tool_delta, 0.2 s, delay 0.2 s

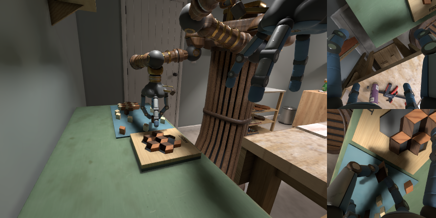R -37 272 739, 0 100 0, -99 0 -12, 26, tips 0 -23 179, 138 0 164, 0 22 179, -135 0 167. L 247 43 314, 0 100 0, -59 0 81, 195, tips 0 110 179, 110 0 179, 0 -110 179, -110 0 179. Base. Camera 377, 1 30 95, 100 -4 0

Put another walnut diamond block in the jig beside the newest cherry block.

R556466500500500466485t500502499i500500500m500497499r494500495 L500499500 B500500500
